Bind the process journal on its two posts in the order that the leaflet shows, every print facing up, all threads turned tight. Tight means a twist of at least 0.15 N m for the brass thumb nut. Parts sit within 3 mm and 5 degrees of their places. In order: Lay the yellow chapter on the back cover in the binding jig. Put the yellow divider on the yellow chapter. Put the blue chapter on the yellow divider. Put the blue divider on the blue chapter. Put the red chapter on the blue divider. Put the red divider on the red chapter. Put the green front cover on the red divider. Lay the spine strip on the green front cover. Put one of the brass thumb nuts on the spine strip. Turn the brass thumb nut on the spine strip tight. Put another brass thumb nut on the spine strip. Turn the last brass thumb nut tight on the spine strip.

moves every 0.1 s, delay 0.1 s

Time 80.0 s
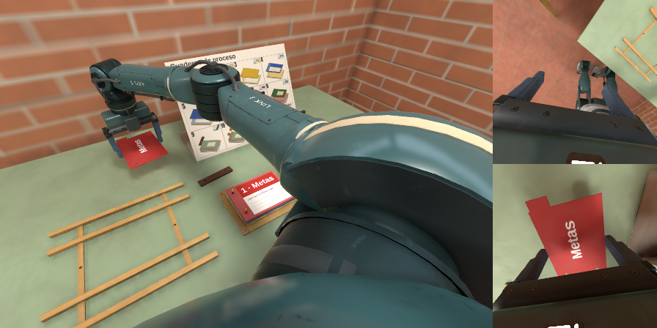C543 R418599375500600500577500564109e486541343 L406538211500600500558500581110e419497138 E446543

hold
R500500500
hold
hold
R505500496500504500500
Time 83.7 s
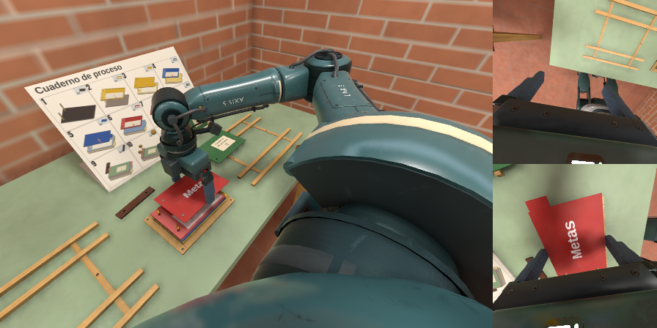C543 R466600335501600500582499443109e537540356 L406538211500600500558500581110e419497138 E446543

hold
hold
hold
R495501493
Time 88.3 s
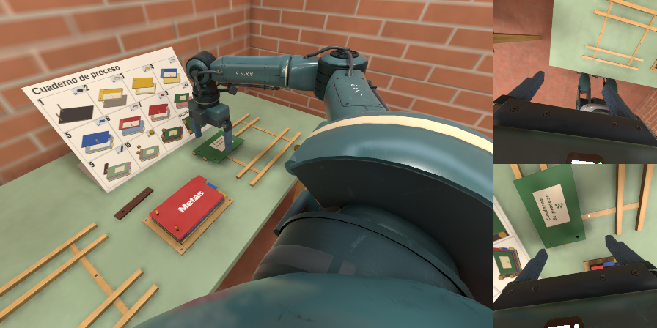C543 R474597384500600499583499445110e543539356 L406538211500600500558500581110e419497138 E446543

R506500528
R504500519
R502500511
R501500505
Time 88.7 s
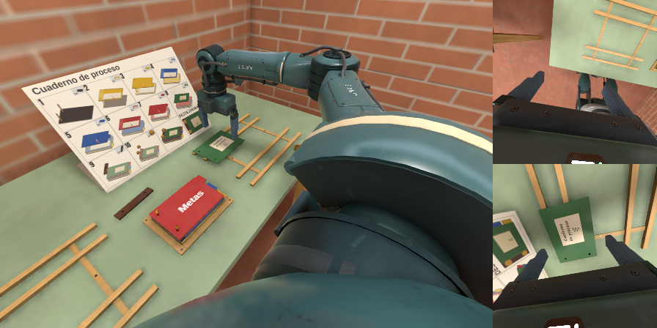C543 R476597395500600500584500445110e540539356 L406538211500600500558500581110e419497138 E446543

hold
hold
hold
R499504498505500501500
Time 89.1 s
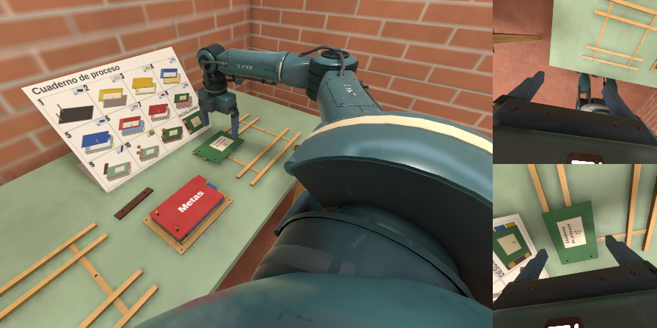C543 R476597396500600500584500445110e540539356 L406538211500600500558500581110e419497138 E446543

R498508497511499501500
R498513496513499501500
R497517496512500502500
R498518497508500502500
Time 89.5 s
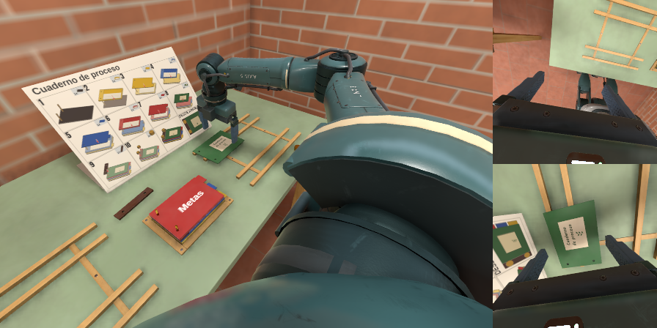C543 R475602394498598517584511447110e545540356 L406538211500600500558500581110e419497138 E446543

R499516498504499501500
R499516499
R499516500
R499513501
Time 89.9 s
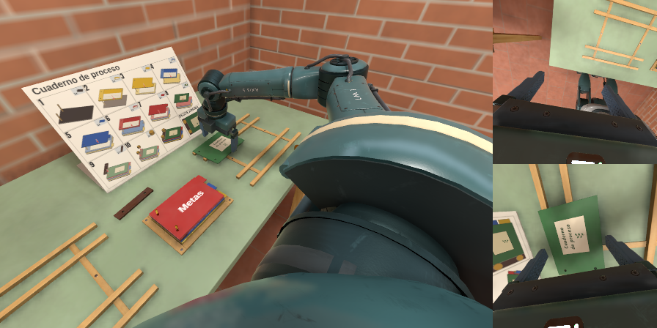C543 R475610394497598521584514448110e545542355 L406538211500600500558500581110e419497138 E446543

R499508501
R498504502
R497501502500501499500
R497502502498501497500
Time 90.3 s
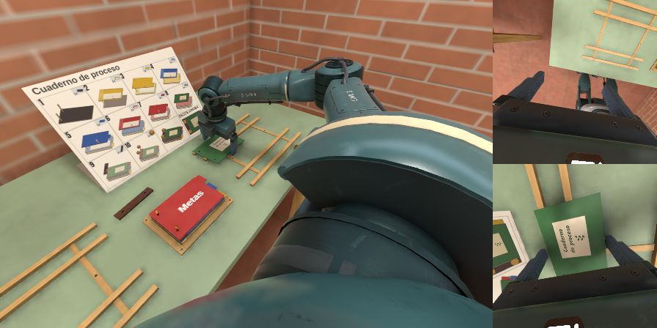C543 R474612395497598521584513448110e544543356 L406538211500600500558500581110e419497138 E446543

R498503502496501495500
R499503502494500498500
R499502501493499503500
R499501500492499506500
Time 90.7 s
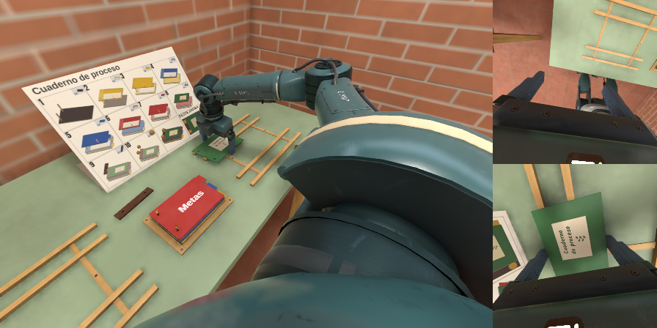C543 R473613395499599513584507447110e540544356 L406538211500600500558500581110e419497138 E446543

R500500501492500506495
R500500501495500504500
R500500500
R500501500499500500504
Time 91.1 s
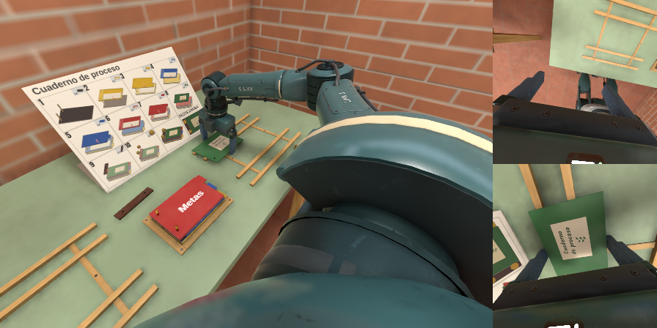C543 R473613396494600505584508447109e541544356 L406538211500600500558500581110e419497138 E446543

R500500500
R500498500
R500494499
R500485499499500499500
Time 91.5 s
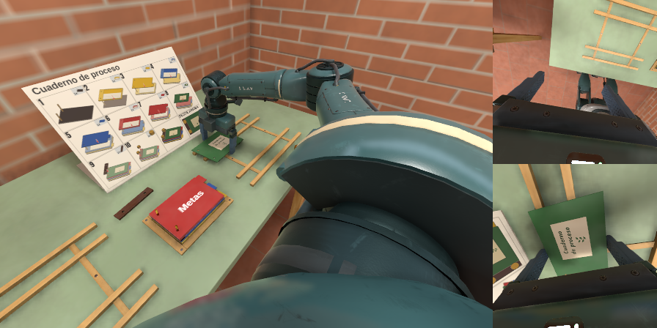C543 R473612395494600504584507447109e540544356 L406538211500600500558500581110e419497138 E446543

R501477500498500497500
R501473500497500496500
R500473499498500496500
R500478500499500498500e496490501
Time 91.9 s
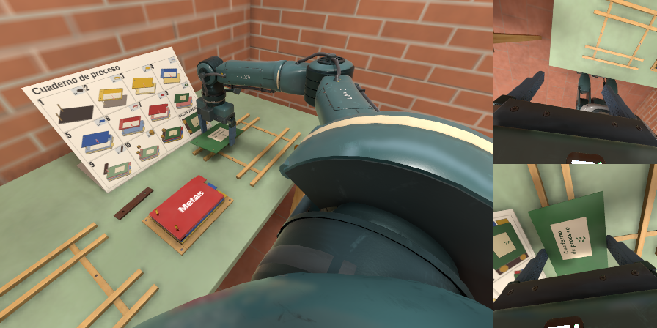C543 R474601395499600501584501446109e539541356 L406538211500600500558500581110e419497138 E446543

R500486500499500499500
R500494500
hold
hold
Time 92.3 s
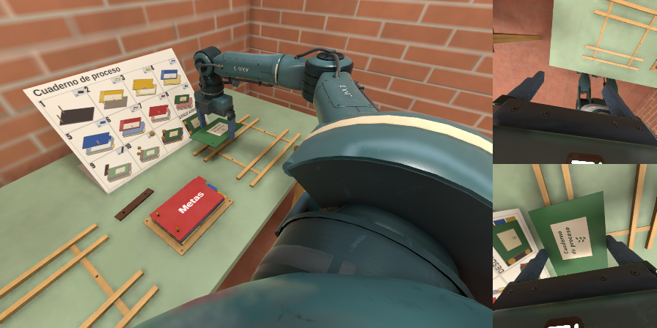C543 R474598395500600500584500446109e538540356 L406539211500600500558500581110e419498138 E446543

hold
R499500491
R497500481
R496500470501501501500
R494500459
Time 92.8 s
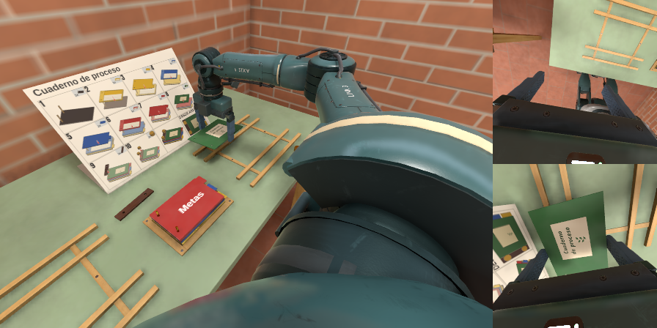C543 R473598390500600501584501446109e541540356 L406539211500600500558500581110e419498138 E446543

R492501447501501501500
R490502439501501501500
R490503436501501501500
R491504437501501501500
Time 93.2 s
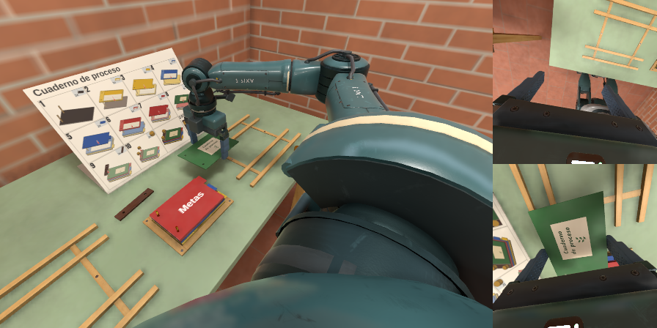C543 R470599366498600504583504445109e545541355 L406539211500600500558500581110e419498138 E446543

R491505442e491499502 Le501500500
R492505449500501501500
R493504460
R495503470500500500500
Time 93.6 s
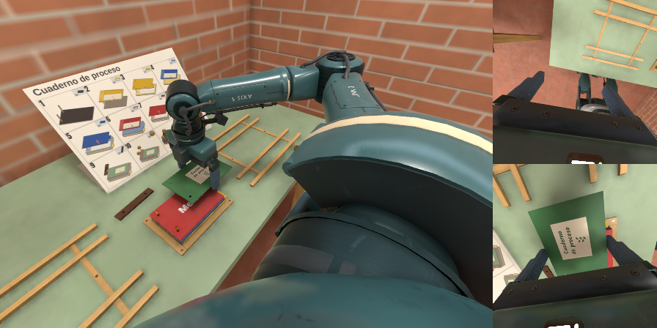C543 R467601342496600505582506444109e541541356 L406539211500600500558500581110e419497138 E446543

R497502481500500500500
R498502489
R499501494
hold
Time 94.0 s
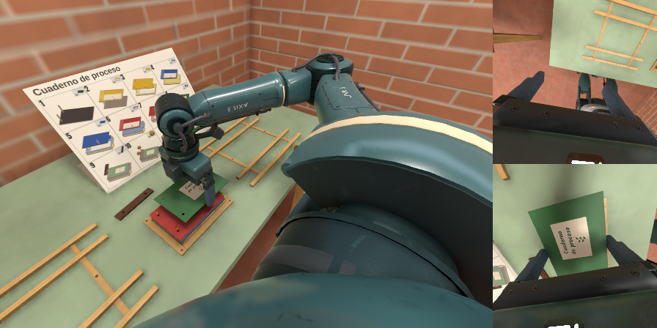C543 R466602334496600505582506443109e538541356 L406539211500600500558500581110e419497138 E446543

hold
hold
R496501495
R492503489501500501500
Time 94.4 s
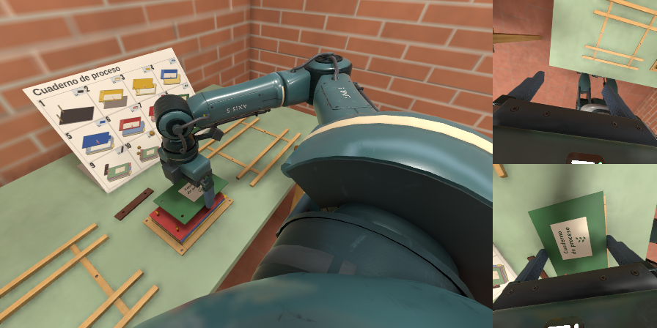C543 R465602333496600505582506444109e537541357 L406539211500600500558500581110e419497138 E446543

R492504489
R495505492
hold
R499501499
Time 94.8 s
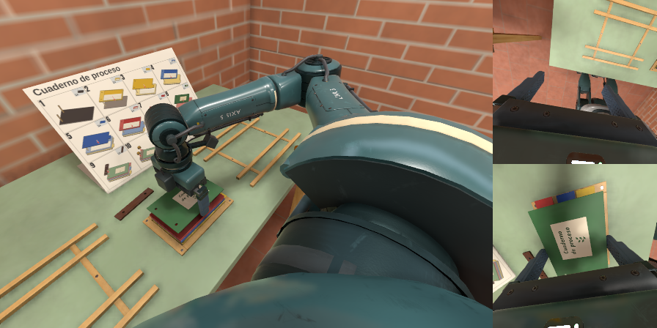C543 R463604330495600506582507444109e534542357 L406539211500600500558500581110e419497138 E446543

hold
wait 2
R500501501
R500503501
R500505500
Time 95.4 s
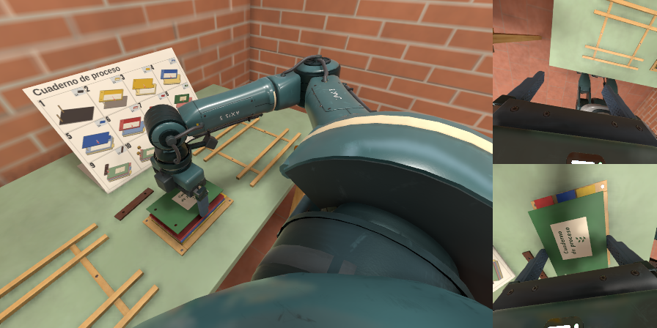C543 R462604330495600506582507444109e533543357 L406539211500600500558500581110e419497138 E446543

R500507500
R500508500
R500506500499500498500
R500503499498500497500
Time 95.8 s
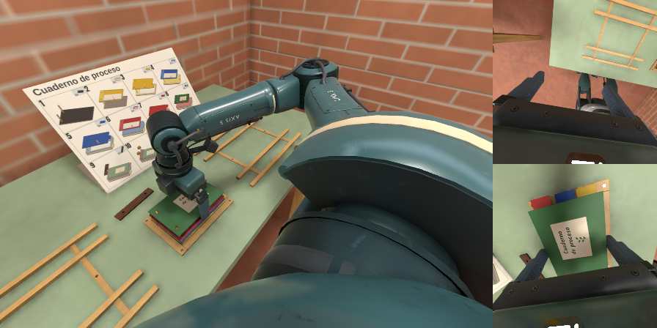C543 R462607330496600505582506444109e533544357 L406539211500600500558500581110e419497138 E446543

R500501499498500498500
hold
hold
R500500500500500500510
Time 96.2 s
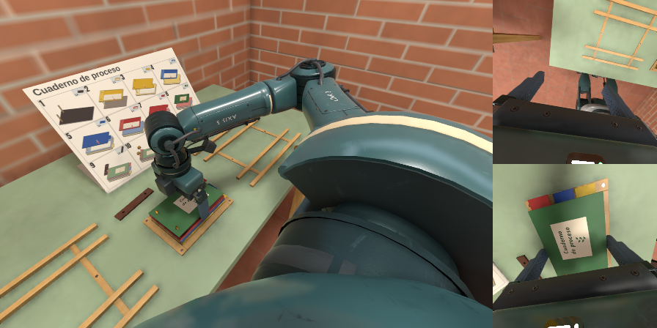C543 R462607330498600504582503443109e532544357 L406539211500600500558500581110e419497138 E446543

hold
hold
hold
hold
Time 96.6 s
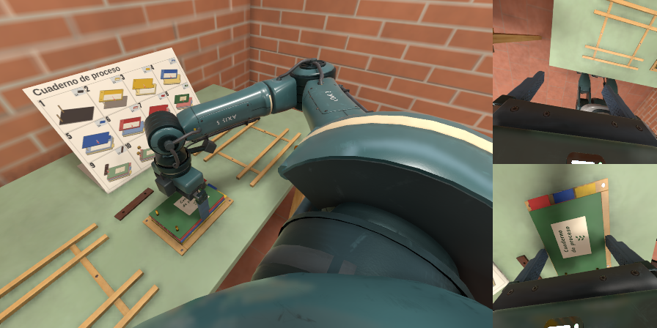C543 R462607330498600504582503443110e532544357 L406539211500600500558500581110e419497138 E446543

hold
R501498500
R502494500
R501487500e499492500
R498482500500500500460
R485484502500499499460
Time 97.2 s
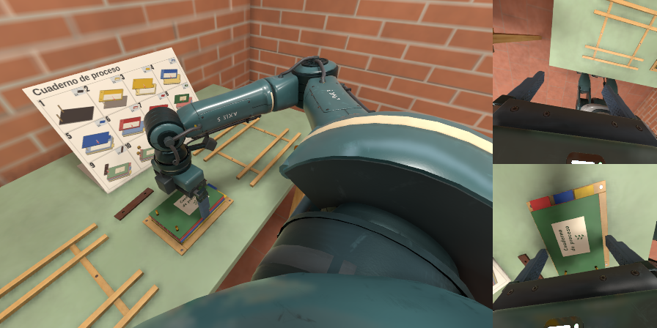C543 R463603330498600504582504443110e532540357 L406538211500600500558500581110e419497138 E446543

R470490505499498499460
R456494508499497499500
R448494510499496500460
R449495509499495500460
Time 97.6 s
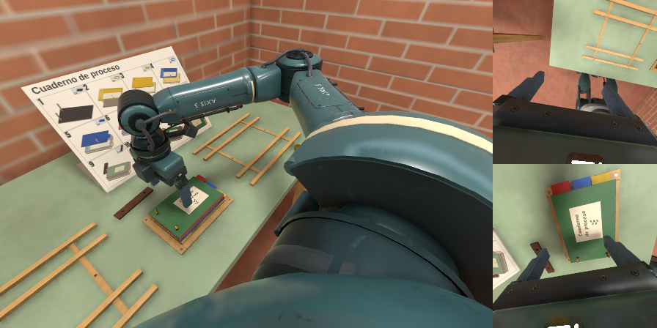C543 R448598332500600502584501446095e516540356 L406537211500600500558500581110e419497138 E446543

R455497508499496500466
R465499506499497501500
R473500505500498501500
R482500504
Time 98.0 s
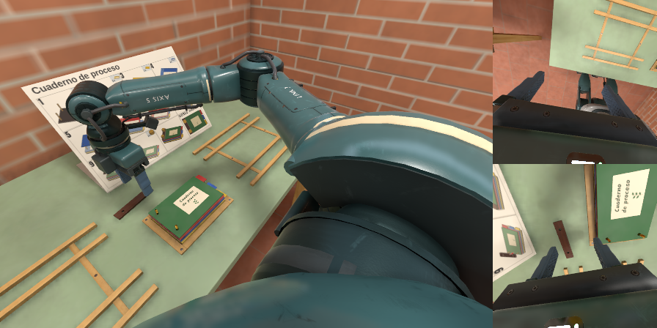C543 R430597334500600500587500451059e502540352 L406538211500600500558500581110e419497138 E446543

R489500502500499500500
hold
hold
hold
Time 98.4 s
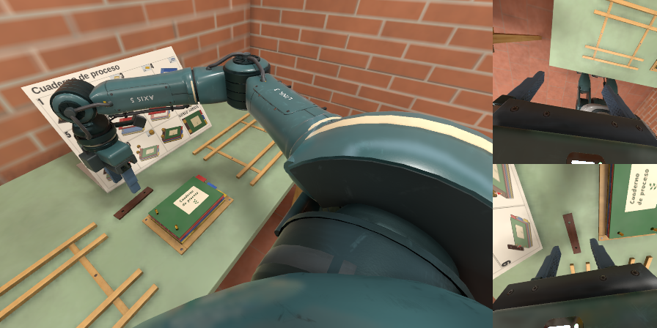C543 R426597335500600500588500452056e499540351 L406538211500600500558500581110e419497138 E446543

R498506500500500501479
R497513500
R497521500
R497525500e496507498
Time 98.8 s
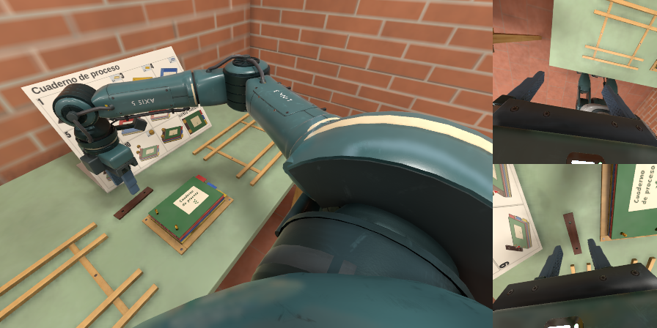C543 R425601335499600500588501452039e499542350 L406538211500600500558500581110e419497138 E446543

R498526500
R499524500500499500500
R499519500
R500513500
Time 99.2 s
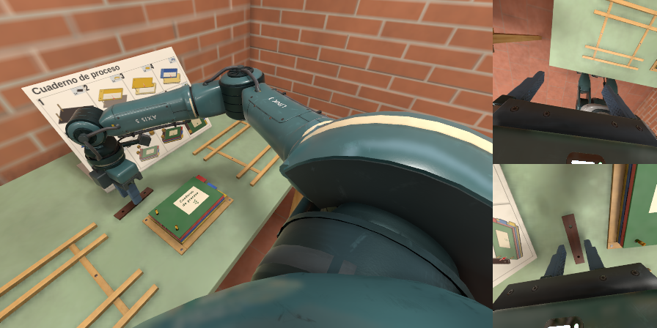C543 R424612335500600500588500453035e497546349 L406538211500600500558500581110e419497138 E446543

R500509500
R500506500500500500480
R500503500
hold
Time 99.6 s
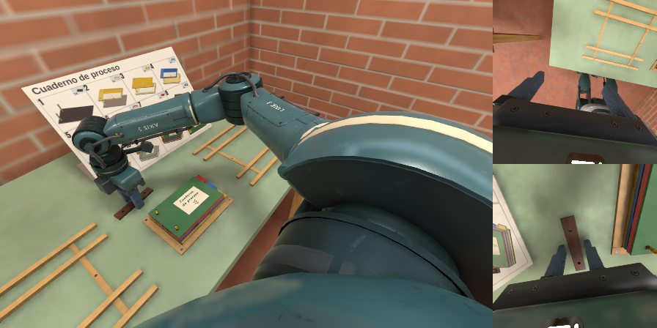C543 R424615335500600500588500453029e497547349 L406538211500600500558500581110e419497138 E446543

hold
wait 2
R500502501500500500493
R500499501500500500504
R500494501
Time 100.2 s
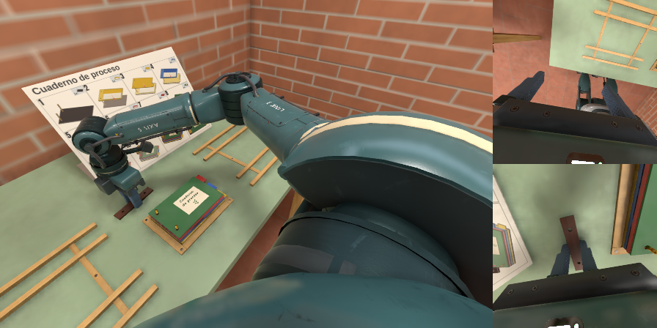C543 R424615335500600500588500453021e497547349 L406538211500600500558500581110e419497138 E446543

R500483500
R500474499
R500469500
R500469500
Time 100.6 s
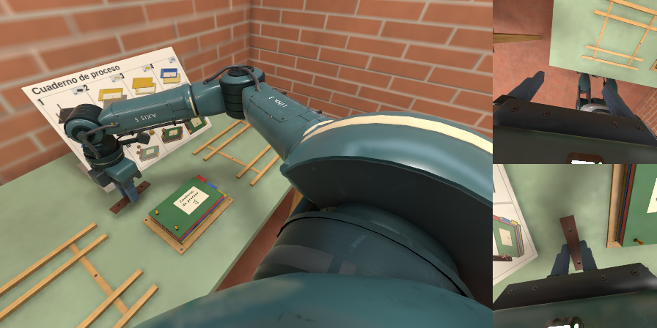C543 R424605335499600500588501453021e498543350 L406538211500600500558500581110e419497138 E446543

R500476500
R500485499
R500493500
hold
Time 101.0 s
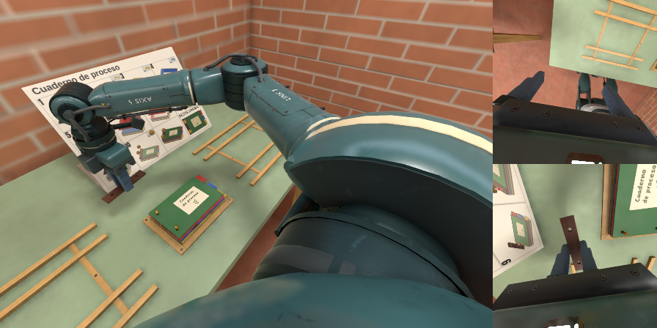C543 R425597335500600500588500453021e498540350 L406538211500600500558500581110e419497138 E446543

hold
hold
R504500498500495500500
R510500497500488500500
R518500495500479500500
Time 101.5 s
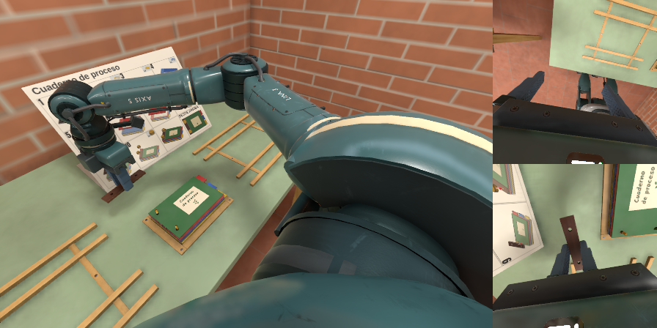C543 R426597334500600500591500458021e500540351 L406538211500600500558500581110e419497138 E446543

R525500493500471500500
R531501491500464500500
R535502490500459499500
R537502489500456499500
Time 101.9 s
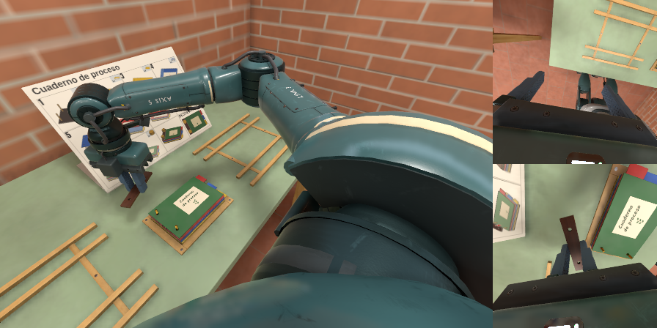C543 R437597331499600501600501504021e511540355 L406538211500600500558500581110e419497138 E446543

R537503489500456499500
R534504490499460499500e527497504
R529504492499466499500
R523503494500473500500
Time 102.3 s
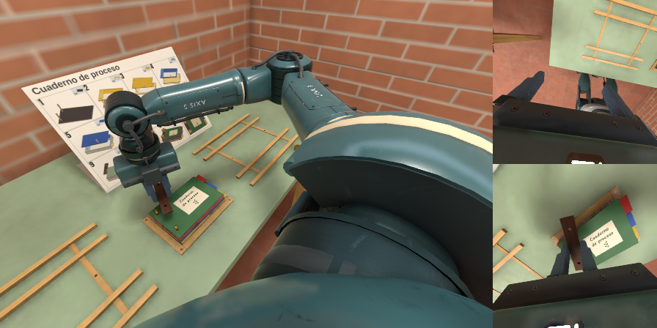C543 R453599327499600500578500562021e523539357 L406538211500600500558500581110e419497138 E446543

R518503495500479500500
R512502497500486499500
R506501498500492499500
R503500499
